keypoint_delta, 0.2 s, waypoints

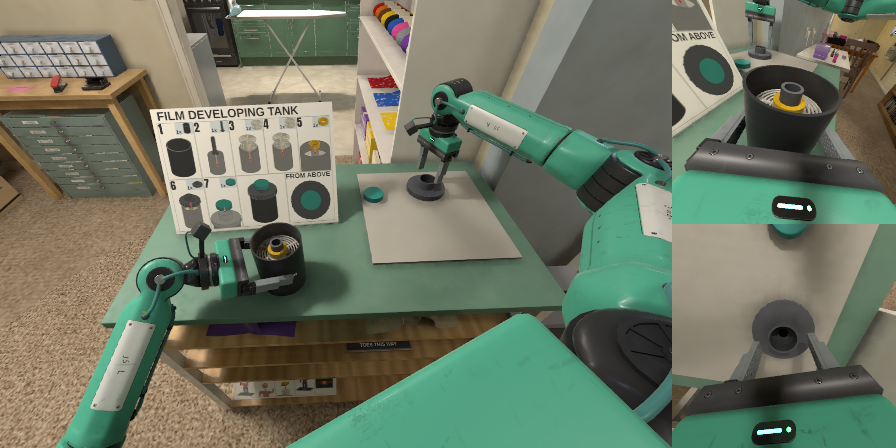R 269 455 663, -1 100 0, -43 0 90, 68. L -119 462 353, 89 26 38, 39 1 -92, 98. Camera 1367, 0 71 70, 100 0 0

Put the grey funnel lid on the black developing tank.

R500513500497501505501501497 L500501500496500511505500489
